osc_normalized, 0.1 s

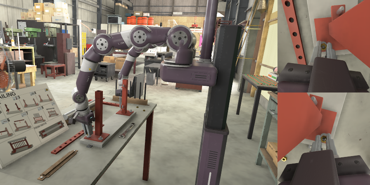R 480 -270 58, -10 26 -96, 92 39 1, 16. L 484 202 52, -7 -27 -96, -96 28 -1, 16. Base. Camera -32 1077 527, 27 -93 -24, -96 -29 5

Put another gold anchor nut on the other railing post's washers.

[-0.002, 0.001, -0.014, 0.000, 0.000, 0.000, 0.99, 0.000, 0.000, 0.000, 0.000, 0.000, 0.000, 0.99, 0.000, 0.000, 0.000]
